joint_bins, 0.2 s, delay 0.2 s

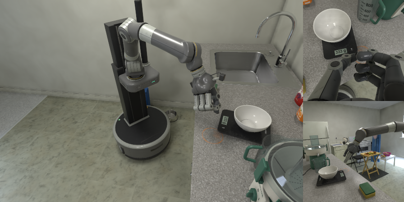R joints 28 32 43 75 -35 56 72, 809 38 120, 53 15 -83, 28 -96 0, 0, tips 0 0 176, 30 14 132, 0 15 132, -30 14 132. Torso joints 584. Camera 1175 -478 667, -68 36 -63, 53 85 -8

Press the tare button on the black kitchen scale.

121 134 124 121 124 128 131 0 128 128 128 128 128 128 128 128 128 128 128 128 128
